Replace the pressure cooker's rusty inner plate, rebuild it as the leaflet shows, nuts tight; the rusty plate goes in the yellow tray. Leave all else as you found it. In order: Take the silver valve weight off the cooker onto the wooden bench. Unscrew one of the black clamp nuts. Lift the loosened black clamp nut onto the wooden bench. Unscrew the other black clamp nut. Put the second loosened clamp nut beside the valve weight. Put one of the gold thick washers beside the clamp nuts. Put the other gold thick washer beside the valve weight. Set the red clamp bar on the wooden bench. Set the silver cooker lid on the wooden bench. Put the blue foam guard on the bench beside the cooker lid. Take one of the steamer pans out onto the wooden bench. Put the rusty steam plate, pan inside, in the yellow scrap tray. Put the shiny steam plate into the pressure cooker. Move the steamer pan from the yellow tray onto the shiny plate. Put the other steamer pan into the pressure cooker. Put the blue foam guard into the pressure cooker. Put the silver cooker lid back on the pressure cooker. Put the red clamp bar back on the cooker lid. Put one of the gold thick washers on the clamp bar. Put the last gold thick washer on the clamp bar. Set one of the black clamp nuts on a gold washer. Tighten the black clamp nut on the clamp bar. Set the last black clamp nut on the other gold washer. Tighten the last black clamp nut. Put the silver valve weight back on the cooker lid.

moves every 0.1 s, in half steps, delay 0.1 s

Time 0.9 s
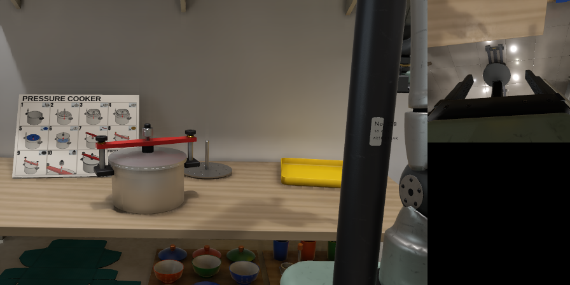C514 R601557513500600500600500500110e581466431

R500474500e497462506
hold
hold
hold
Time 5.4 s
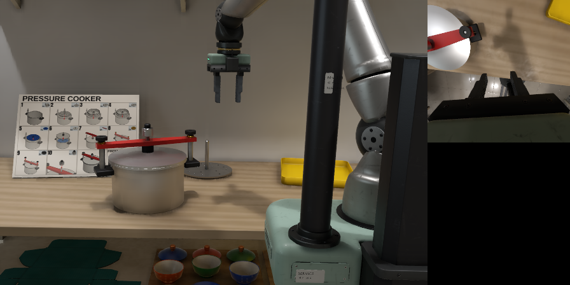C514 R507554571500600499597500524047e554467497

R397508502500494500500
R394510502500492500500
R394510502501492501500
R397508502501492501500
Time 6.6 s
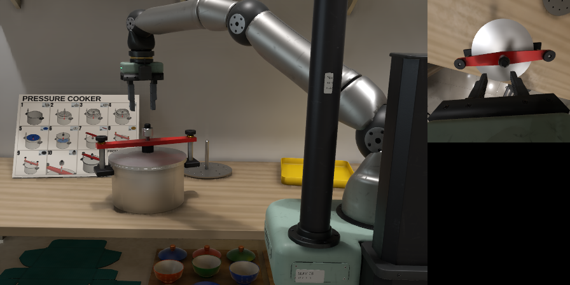C514 R450560572501600500592500539047e519500513

hold
R508522515
R517546529
R515558525
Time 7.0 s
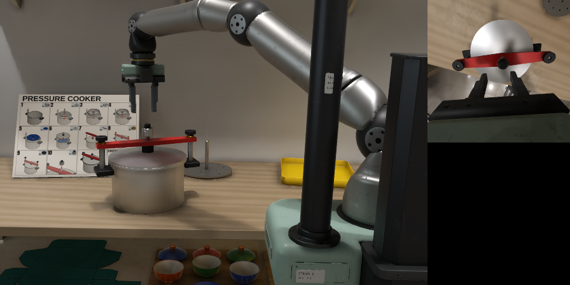C514 R451563574500600500592500539047e519501514

R506556511
R501552501
R501546501
R500526500
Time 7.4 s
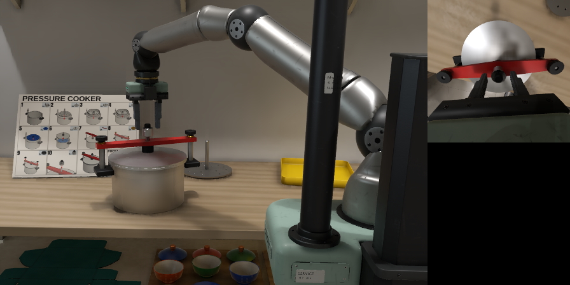C514 R453575576500600500592500539047e519503516

R500510500
hold
hold
R500500500501500501475
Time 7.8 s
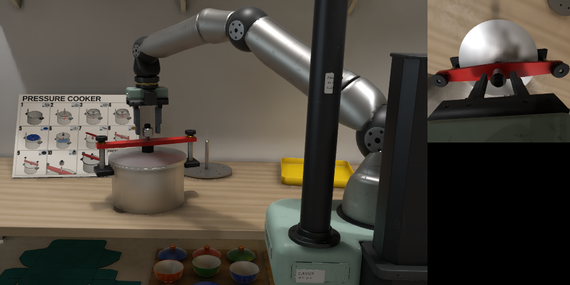C514 R453578576500600500592500539047e519504517

hold
R500498500
hold
hold
hold
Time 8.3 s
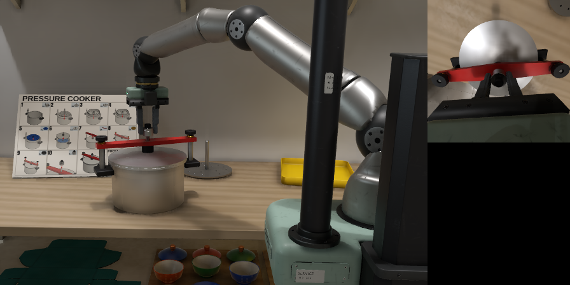C514 R453578576500600500592500539031e519503516

R500486500
R500474500
R500466500500498500500
R504466498500494500500
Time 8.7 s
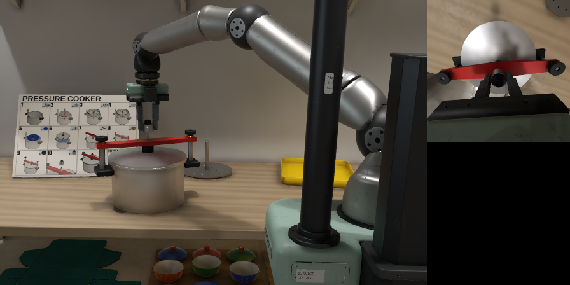C514 R453574576500600500592500539031e520503516

R525466496500478500500
R552468494500460500500
R579470495500450500500
R595478498499444499500
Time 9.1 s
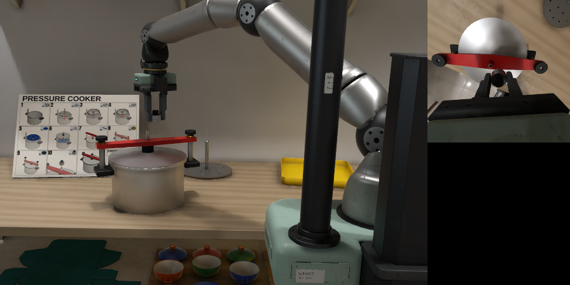C514 R461567575499600500581500558031e525495515

R602488508499444499500
R602500516499446499500e559456495
R597516525500446500500
R590532532500448500500
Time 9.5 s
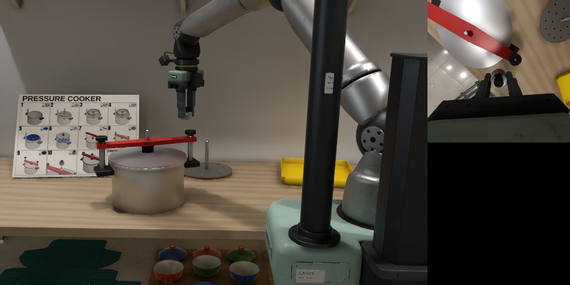C514 R483566578500600500550500586031e539482513

R582548541501452499500
R571560544501456499500
R558572541500460500500
R548580539500466500500
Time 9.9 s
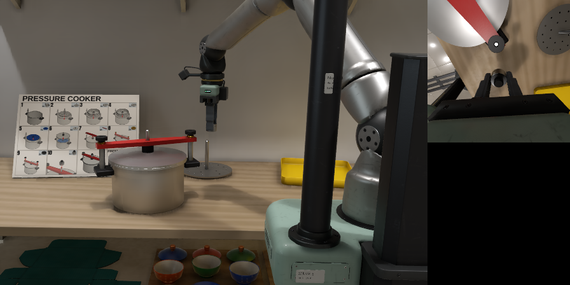C514 R500578587500600500517500599031e548481518

R539590534500470500500
R531594529500474500500
R522596523500480500500
R516598518500482500500
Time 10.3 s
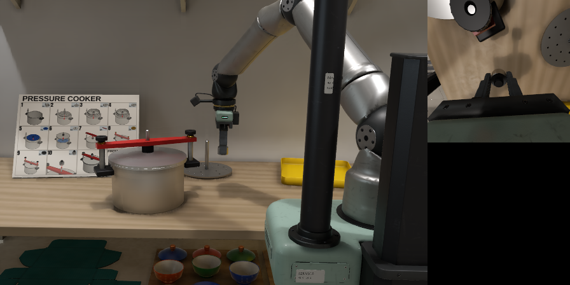C514 R508598594500600500495500600031e551490529

R512600514503484500500
R507598507501488501500
R503582503500492500500
R501560501500496500500
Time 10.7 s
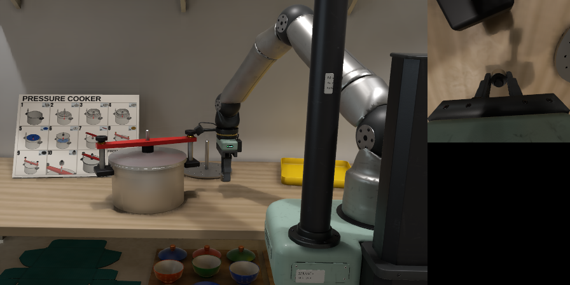C514 R510620596500600500484500599031e549501538

R500540500
R500526500
R500512500
hold
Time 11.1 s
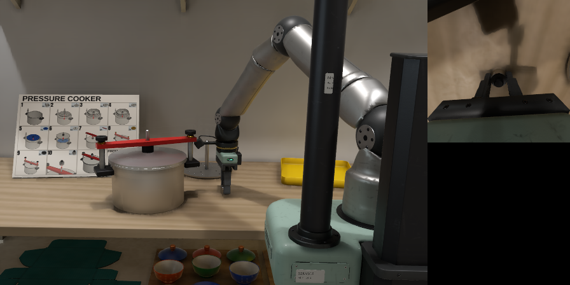C514 R510628596500600500483500598031e548508541

hold
hold
R500500500500500500517
hold
hold
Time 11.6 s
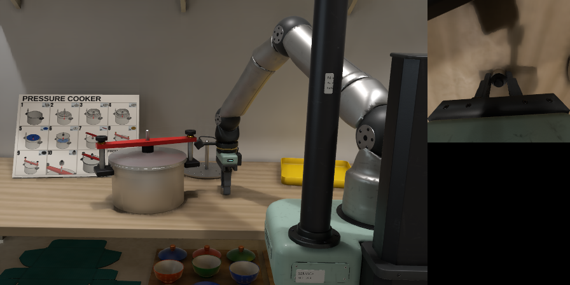C514 R510628596500600500483500598043e548508541

hold
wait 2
R500470500
R500438500500498500510
R496414499
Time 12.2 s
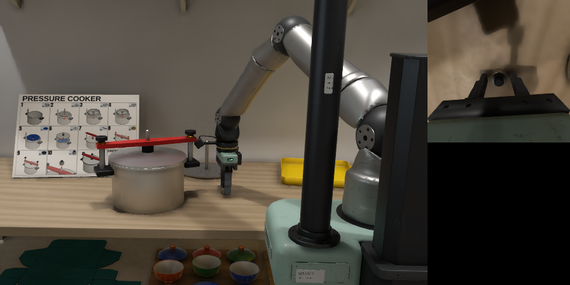C514 R510626596500600500483500598048e548506541

R493404496500498500500
R487398496
R483398495499498499500e502454463
R473400491499496499500
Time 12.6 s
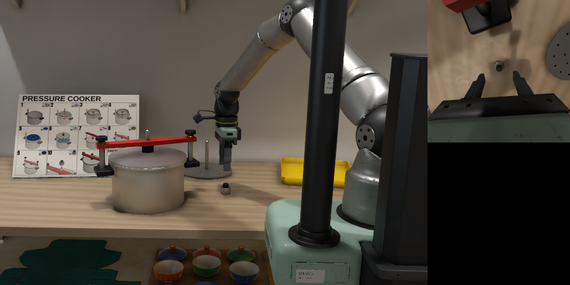C514 R509605596499600500481499598058e551495534

R466404487500496500500
R458410486500494500500
R448416482500494500500
R436424478500494500500
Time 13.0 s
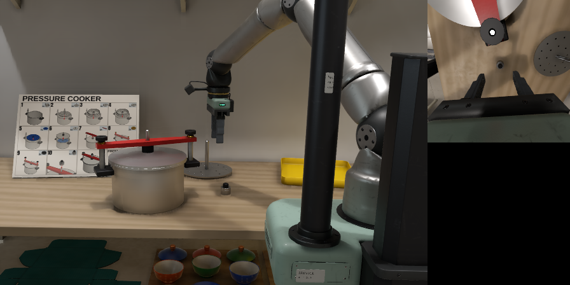C514 R502584593500600500478500597058e550487527

R427434476500494500500
R418450473499492499500
R411464469499490499500
R405480466500490500500
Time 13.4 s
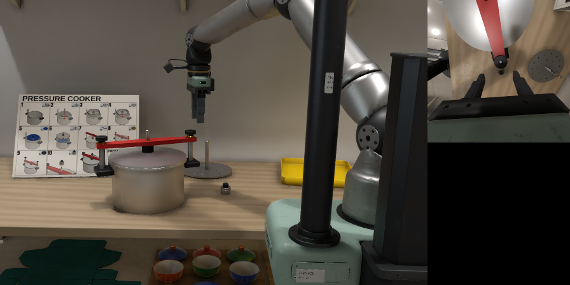C514 R486569588500600500473500596058e545487523

R403494466500492500500
R404508468500492500500
R408520469501490501500
R428528474501490501500
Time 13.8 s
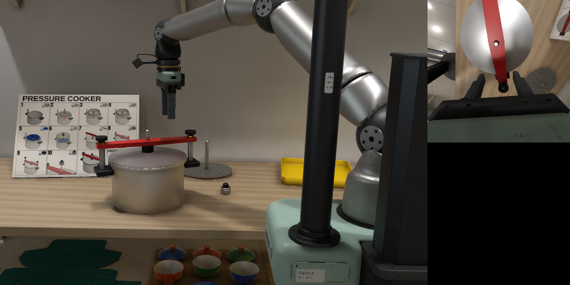C514 R465567580500600500466500594058e532495522

R448530482500492500500
R473518491
R491506497
hold
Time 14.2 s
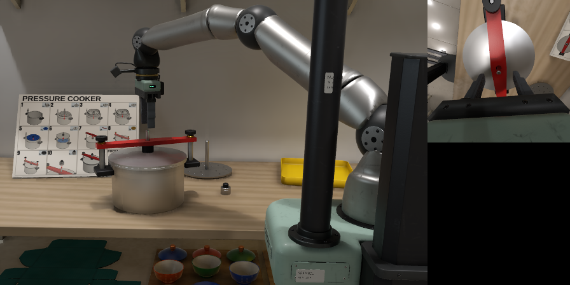C514 R453572576501600500461500592058e524503522

hold
R500522500
R500544500
R500560500
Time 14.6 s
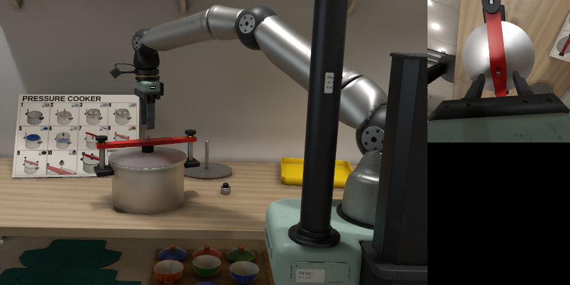C514 R453574576500600500461500592058e524503522

R500562500
R501554501
R500540503
R500522500
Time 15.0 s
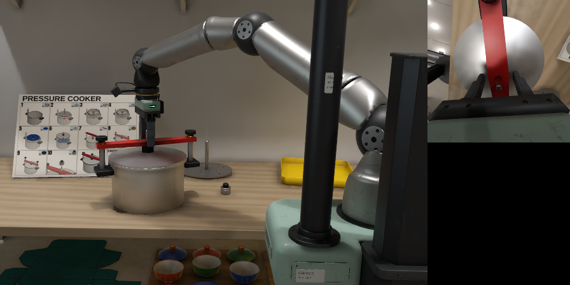C514 R453587576500600500461500592058e523507524

R501510499
R500502500
hold
hold
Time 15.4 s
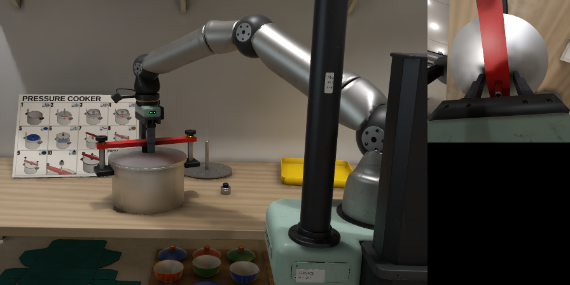C514 R453590576500600500461500592058e523508524

R500500500500500500460
R500500500500500500460
R500500500500500500460
R499500501500498500490
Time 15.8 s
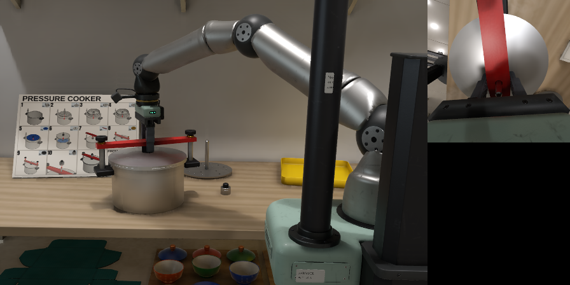C514 R453590576500600500461500592041e523508524

R500500500500498500490
R500500500500500500490
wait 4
R499492501
R500486500500498500500
R500486500500496500500
R500486500500490500500
R499486499500480500500
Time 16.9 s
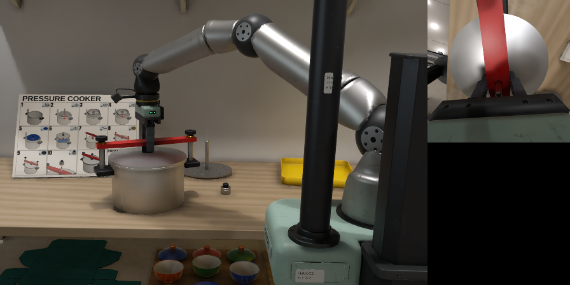C514 R453590576500600500461500592041e523507524

R500486497500474503500
R500486494499470501500
R500486494500466500500
R498486493500466500500
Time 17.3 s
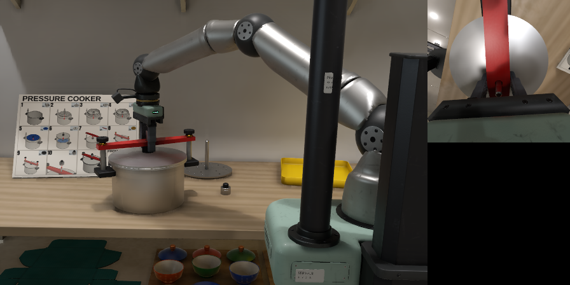C514 R453590576500600500446500584042e524507525

R501486493500472500500
R501486496500480500500
R501488496500486500500
R500494497500498500500
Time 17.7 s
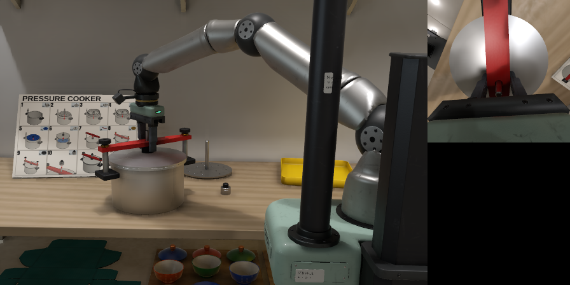C514 R453590575500600500433500574042e525507525

R500500497500506500500
R501500499500508500500
hold
hold
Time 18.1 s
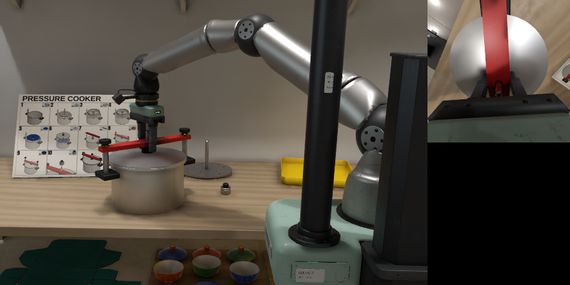C514 R453590575500600500434500575042e524507525

R501500499500504500516
hold
hold
hold
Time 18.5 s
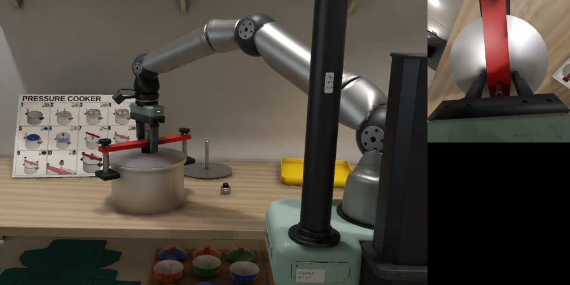C514 R453589575500600500435500576058e524507525

hold
hold
R500472500
R500444500500506500500
R506432503500536500500
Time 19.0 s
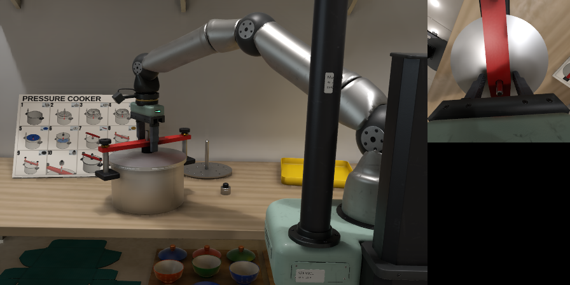C514 R453587575500600500436500577058e525506525

R510436507500568500488
R516452512500588500500
R520466516500596500500
R522478520500598500500
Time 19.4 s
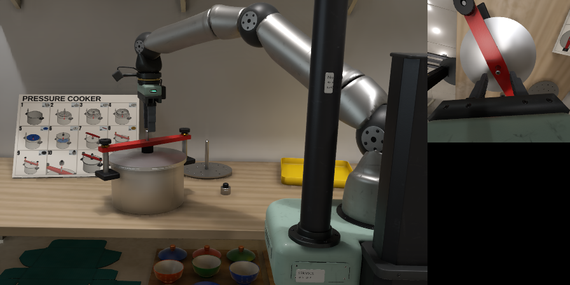C514 R455574576500600500475500597046e526501522

R525484520500600500500
R526488522500600500500
R528492523500598500500
R528494523499598501500
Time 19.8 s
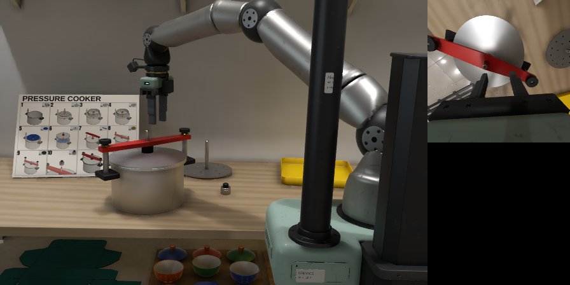C514 R460570581500600500549500587046e527499520

R528496523499600501500
R528500523500600500500
R528504523500600500500
R528504523500598500500e494502495
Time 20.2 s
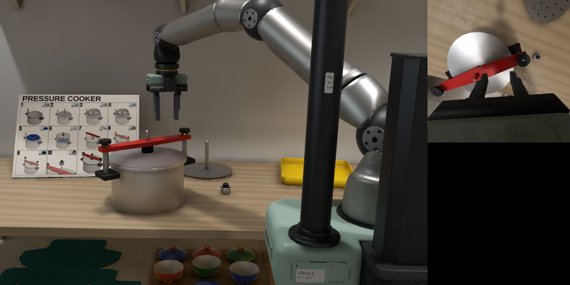C514 R466569586500600500596500529046e527498520

R528504523499598499500
R525506520499600499500
R526508522500600500500
R525512520500598500500
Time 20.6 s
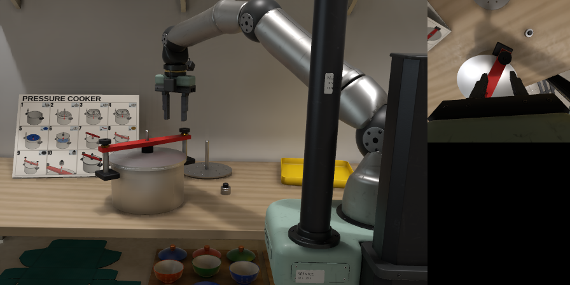C514 R472570591500600500590500455046e526499519

R522514518500598500500
R518516516500598500500
R515516511500592500500
R507512507500558500500
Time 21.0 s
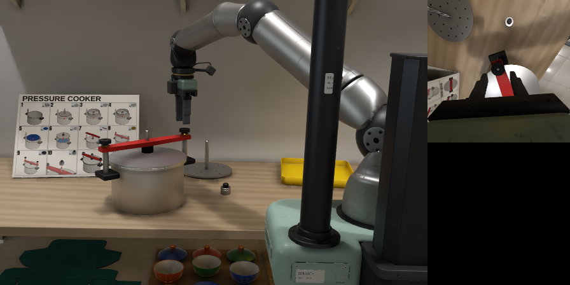C514 R477573595500600500535500406046e525500520

hold
R500500500
hold
R499502499
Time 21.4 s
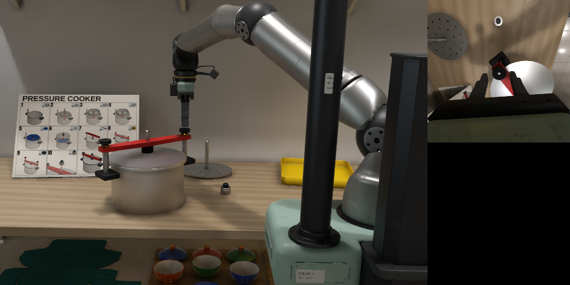C514 R478575596500600500510500400046e524501519

R499512499
R499522499
R500526500
R500524500
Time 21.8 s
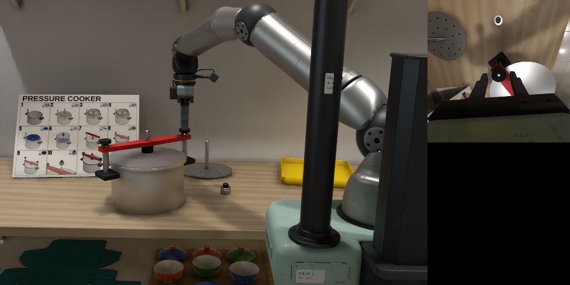C514 R478578596500600500510500401046e524501519

R500516500
hold
R500502500
R500500500501500499476
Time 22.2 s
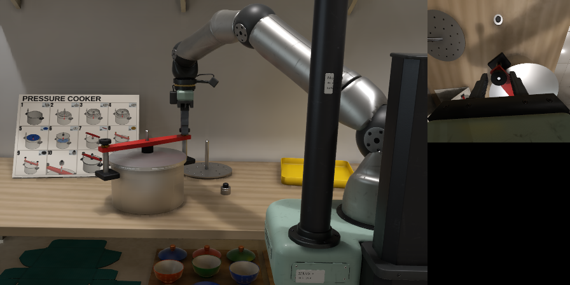C514 R478581596500600500510500401046e523502520

hold
hold
hold
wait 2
R500500500500454500500
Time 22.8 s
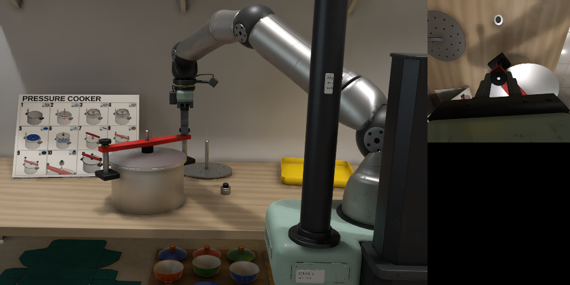C514 R478581596500600500510500401031e523502520

R500500500500408500500
R501500501500392500500
R501500501500390500500
R501500501500390500500
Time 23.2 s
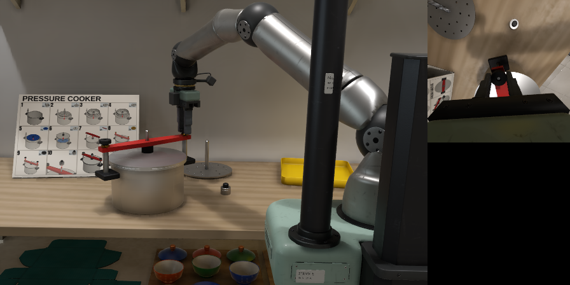C514 R478581595500600500561500420031e526501521

R500500500500392500500
R499500501500392500500
R499500501500390500500
R499500501500390500500
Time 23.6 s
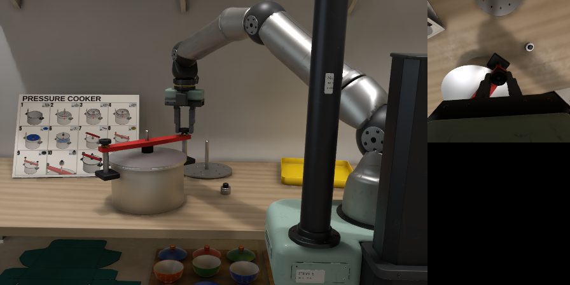C514 R478581595500600500600500491031e530500524

R499500501500390500500e512500511
R499500501500390500500
R499500501500392500500
R499500501500392500500
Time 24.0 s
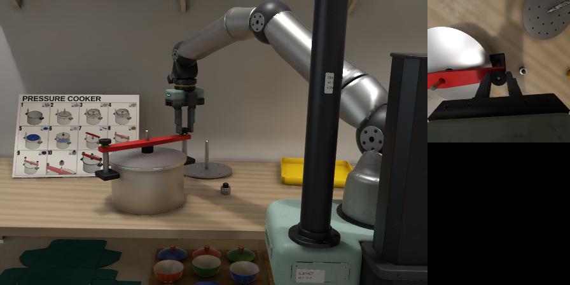C514 R478581595500600500573500568031e533500527

R499500501500390500500
R499500501500390500500
R499500501500392500500
R499500501500390500500
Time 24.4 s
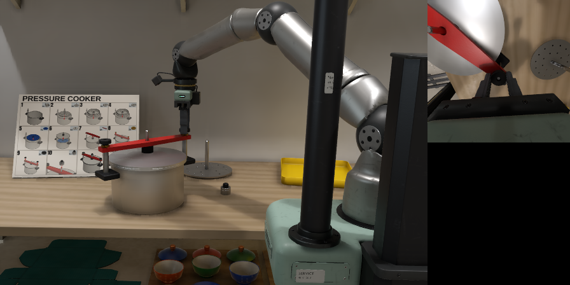C514 R478581596500600500498500600031e537500530

R499500501500390500500
R499500501500392500500
R500500500500392500500
R500500500500392500500
